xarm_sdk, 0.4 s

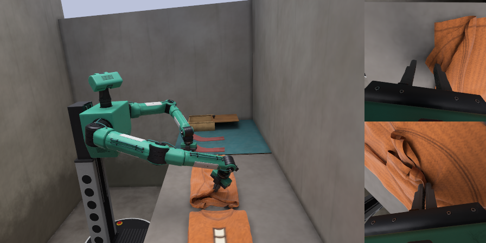R 715 -228 38, -35 30 -89, 68 -57 -46, 4. L 538 205 35, 1 0 -100, 99 -17 1, 37. Base. Camera 722 -1559 840, -12 95 -28, 99 10 -8
right.set_servo_cartesian([715.3, -227.7, 37.9, -152.6, -0.1, 49.6])
right.set_gripper_position(28)
left.set_servo_cartesian([538.1, 204.8, 35.3, 179.7, -0.1, 80.2])
left.set_gripper_position(290)
base.move(0.0, 0.0, 0.0)

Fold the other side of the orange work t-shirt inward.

right.set_servo_cartesian([715.2, -227.7, 38.0, -152.5, -0.1, 49.6])
right.set_gripper_position(12)
left.set_servo_cartesian([538.0, 205.2, 13.5, 179.6, 0.0, 80.1])
